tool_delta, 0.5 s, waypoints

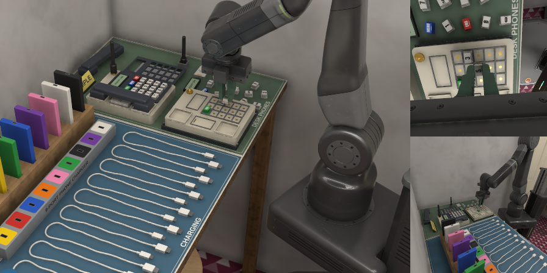R 84 940 1337, 6 99 14, 92 0 -39, 12. Base. Camera 1013, 2 63 78, 100 -3 0

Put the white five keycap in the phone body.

R491502505500499499498 B500500500
